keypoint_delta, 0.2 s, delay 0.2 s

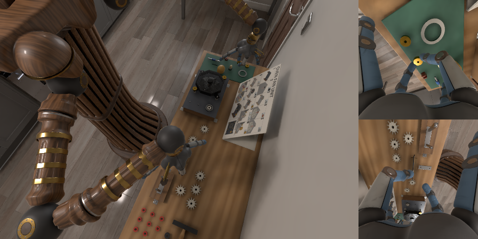R -33 801 169, 0 100 0, -49 0 87, 40, tips 0 -30 179, 144 0 159, 0 30 179, -146 0 157. L 398 1017 887, -11 99 0, -4 0 -100, 20, tips 0 19 179, 130 0 170, 0 -20 180, -133 0 168. Base. Camera 1938, -2 91 41, 100 2 0

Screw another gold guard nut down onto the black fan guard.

R499500500499500504503500496t500500500i502500498m500500500r500500500 L492406485496500518501500488t500496498i497500501m500509496r506500503 B500500500
